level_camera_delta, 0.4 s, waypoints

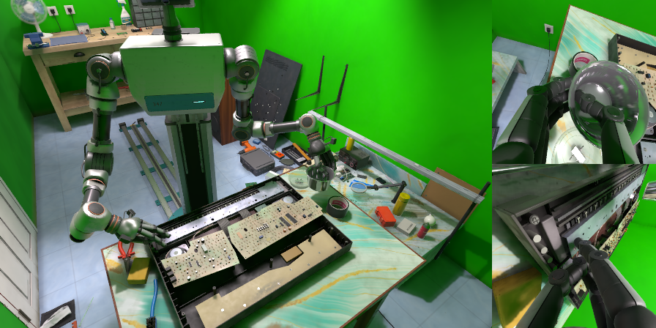R -305 816 614, 77 63 7, 59 -76 28, 0, tips 0 25 136, 23 9 155, 0 33 156, -23 9 155. L 356 767 938, 33 69 -65, -79 -17 -59, 0, tips 0 8 143, 23 -4 145, 0 -7 146, -23 -6 146. Base. Camera 882, 0 61 79, 100 0 0

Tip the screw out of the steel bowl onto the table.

R500501500500500500500t500507494i500496500m500489499r500500500 L500495500500500500500t500476484i500511495m500516492r500515493 B500500500
